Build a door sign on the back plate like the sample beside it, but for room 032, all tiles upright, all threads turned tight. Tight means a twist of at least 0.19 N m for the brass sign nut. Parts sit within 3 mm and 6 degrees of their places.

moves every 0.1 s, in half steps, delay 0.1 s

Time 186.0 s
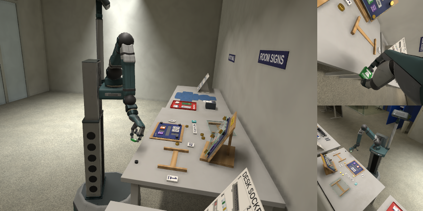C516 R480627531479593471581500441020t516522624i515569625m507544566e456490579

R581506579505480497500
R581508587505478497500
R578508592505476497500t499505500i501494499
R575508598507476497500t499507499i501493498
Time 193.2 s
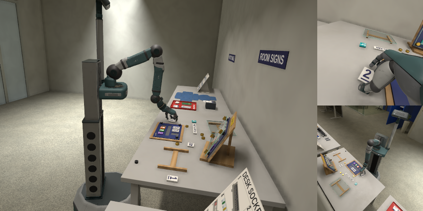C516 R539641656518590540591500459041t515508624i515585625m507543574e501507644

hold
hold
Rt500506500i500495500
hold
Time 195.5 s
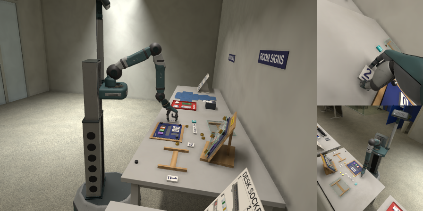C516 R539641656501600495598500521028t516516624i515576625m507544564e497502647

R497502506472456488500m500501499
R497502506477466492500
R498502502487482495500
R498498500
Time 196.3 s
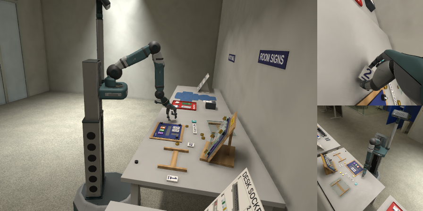C516 R539634656512597477588501548029t515516624i515576625m507545563e492494647

R524462409504528501500
R523486392504532501500
R516500385504534503500
R511500380504532501500
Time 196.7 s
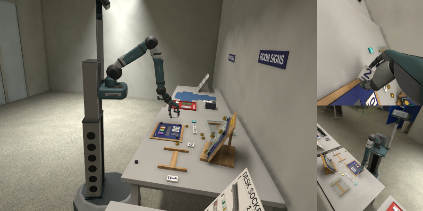C516 R543628638507597479596500529029t515516624i515576625m507545563e490491635

R505500379504532501500
R499500378504532501500
R492500380504532501500
R486502381504532501500
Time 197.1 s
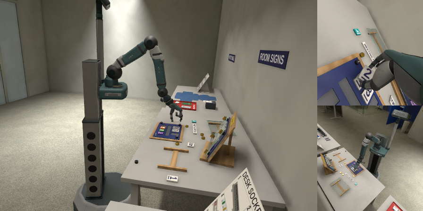C516 R544628614501598481600501507029t515516624i515576625m507545563e489491622

R480508382502532500500
R478518390502530500500
R484534424502520500500
R489546459500510500500
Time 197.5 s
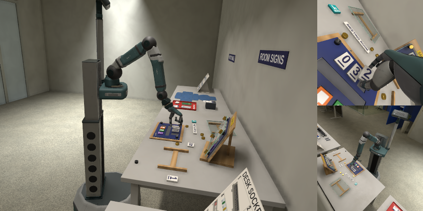C516 R540631592497599484599501485029t515516624i515576625m507545563e489495610

R495536485
hold
hold
hold
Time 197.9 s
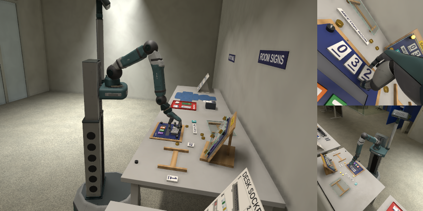C516 R539637589496599484598501483029t515516624i515576625m507545563e491499608

R503500494496498497500
R507502493495496495500
R505506495
R502510498498498498500
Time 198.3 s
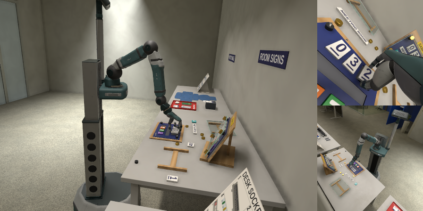C516 R540637588498598481599499484029t515516624i515576625m507545563e491500608

R498508500
R496504499500500500500
R496500501
hold
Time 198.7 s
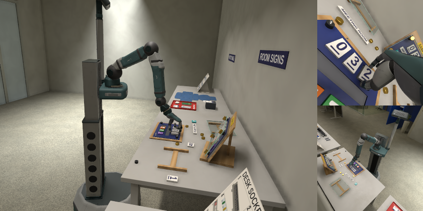C516 R540638588499598481599498484029t515516624i515576625m507545563e492501607

R500500502502500502500
R502502502503500505500
R503502505
R503502505
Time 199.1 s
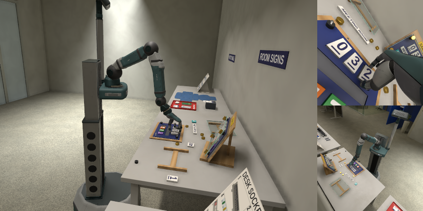C516 R540638589497598482599500484029t515516624i515576625m507545563e492501608

R501502504
hold
R500500500
hold
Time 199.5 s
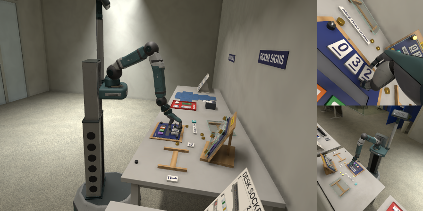C516 R540639589497598482599500484029t515516624i515576625m507545563e492501608

hold
Rt500506499i501495499
Rt500501500i500500501
Rt500498500i500502500
Rt500496500i500504500
Rt500495500i500504500
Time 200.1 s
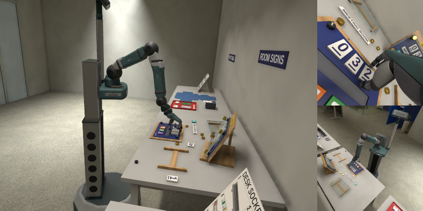C516 R540638589497598482599500484032t515515624i515578625m507545563e492501608

Ri500503500
Rt500498500
Rm500500501
Rm500499505
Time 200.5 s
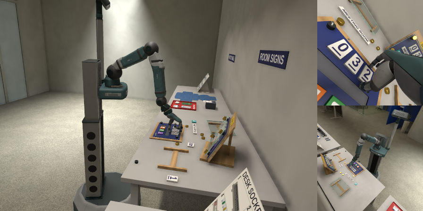C516 R540639589497598482599500484037t515511624i515582625m507545563e492501608

Rt500501500m500500506
R500490500m500500506
R500472500m500500506
R500466500m500499505
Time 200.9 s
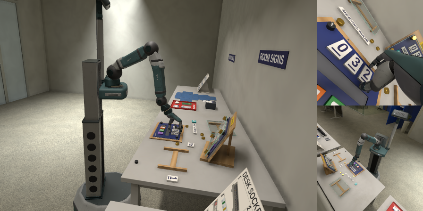C516 R540636589497598482599500484036t515511624i515582625m507544571e491499608

hold
hold
hold
hold
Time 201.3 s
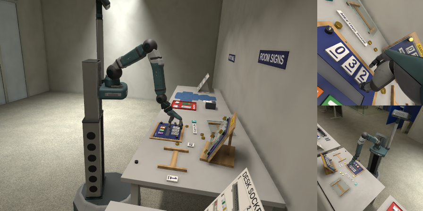C516 R540634589497598482599500484036t515511624i515582625m507543574e489497609

R523500521502498498500t500504500i501496500
R547502542506496499500t501516498i502484498m500500498
R570502562509494498500t501506500i501494500m499500500
R576504574511494498500t500498500i500503500m500500501
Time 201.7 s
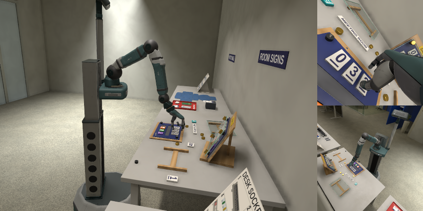C516 R548634596498599486599500487021t516521624i516571624m506543573e492498613

R576502584511494496500
R574502590511494496500
R570504593511494498500
R565504596511494498500
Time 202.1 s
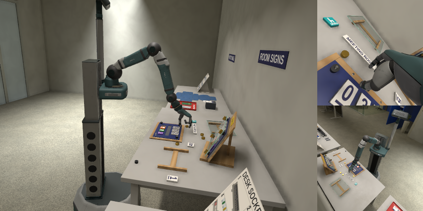C516 R564635614500600493600499491031t515515624i515579625m507543574e497503623

R560504599511494498500
R558502601511494498500
R553502604510494500500
R549502605510494500500
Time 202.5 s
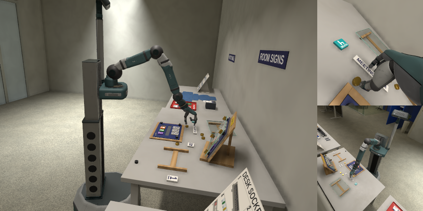C516 R575635634501600501600500495031t515515624i515579625m507543574e501507633

R542504608510496500500
R539504607510496500500
R531502595510496500500
R524502578506496499500
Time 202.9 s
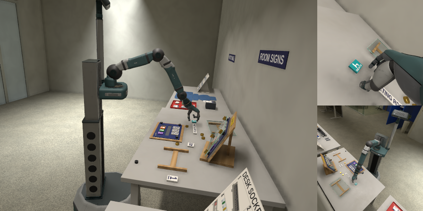C516 R583636655500600508600500498031t515515624i515579625m507543574e503512643

R513500547
R504500519502500500500
R499500504
R498500502500500500500
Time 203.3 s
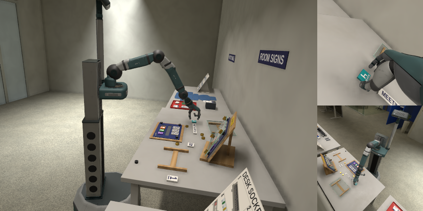C516 R585636661499600510600501499031t515515624i515579625m507543574e504514645

R500504500t500501500
R500520498500500498500t500506500i500496500m500500499
R503536496500502498500t500501500i500500501m499500500
R503530496i499500500
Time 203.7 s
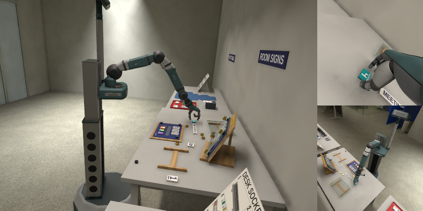C516 R585640660500600510600500499027t515518624i515577625m506543574e505517645

Ri500501500
R500500500
hold
Rt500505500i500495500
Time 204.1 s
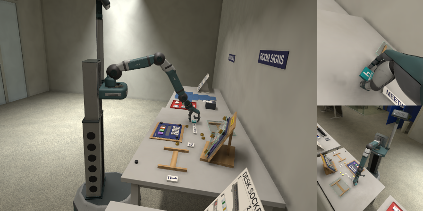C516 R585642660500600510600500499029t515516624i515578625m506543574e505518645

Rm501500500
Ri500495500
Rt500504500i500495500
Rt500504500i500495500
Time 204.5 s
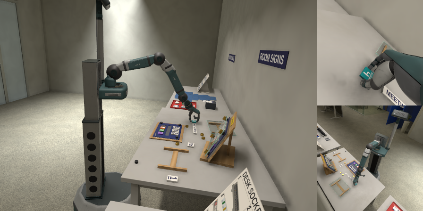C516 R585642660500600510600500499022t515521624i515572625m507543574e505518645

Ri500495500
Rt500501500i500499500
Rt500504499i500496499m500500499
Rt501508498i501492498m500500497
Rt501510498i501490498
R500500500502502500500m500500497
R498500498510514500500t500510498i501490498m500500497
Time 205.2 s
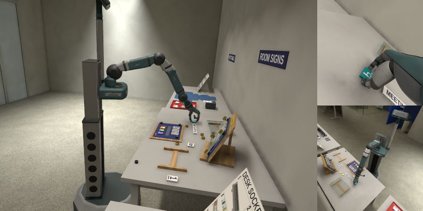C516 R585642660500599510600500498018t515523624i515569625m507543571e505518645

R499500496521528498500m500500497
R497500493532540494500m500500497
R495502493538548491500
R493504493543550486500m500500497
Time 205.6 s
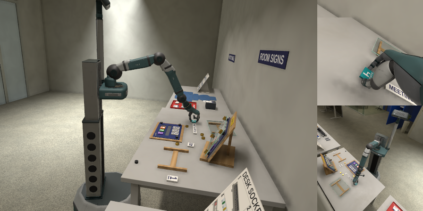C516 R585641660509595529596499473018t515523624i515569625m507543567e505518644

R493506493544548482500
R493508495545542478500t502510499m500500497
R491510494546538474500
R491510496542532473500
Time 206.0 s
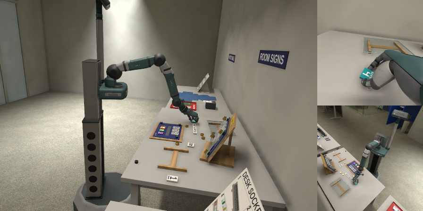C516 R585642660534579551583499445018t515523624i515569625m507543564e506522643

R493508497533524476500m500501499
R496506497519512485500
R498504500507504493500
R500502500
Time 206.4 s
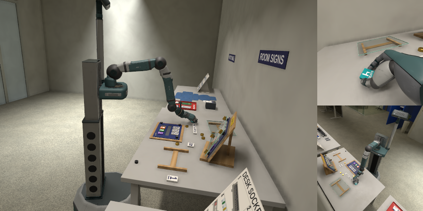C516 R585642659548566558577500436019t516523625i515569625m507544563e508526643

hold
R500502500500500500500t500507498i501492498
Rt500502500i500497500
Rt500499500i500501500
Rt500497500i500503500
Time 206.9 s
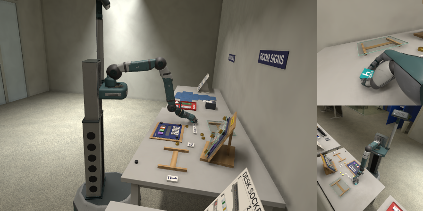C516 R584642659549566558577500436020t516522625i515570626m507544563e508527643

Rt500496500i500505500
hold
Rt499497500
Ri500502500
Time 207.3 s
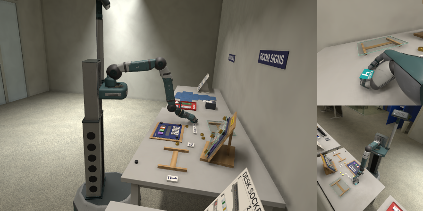C516 R584642659549566558577500436026t516518624i516574625m507544563e508527643

Rt499498500i500502500
Rt499498500
R500496500
R500478500498500502500t499498500
R502460500493496505500t499499500m500500502
R506466503477484516500t500501500m500499506
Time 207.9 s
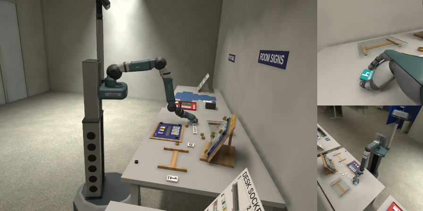C516 R585639659548566558577500436028t516517624i516575625m507544563e507522643

R509482504458470527500m500500506
R511492506445456532500m500500506
R511494508439444533500m499500505
R508494510438436525500m499500504
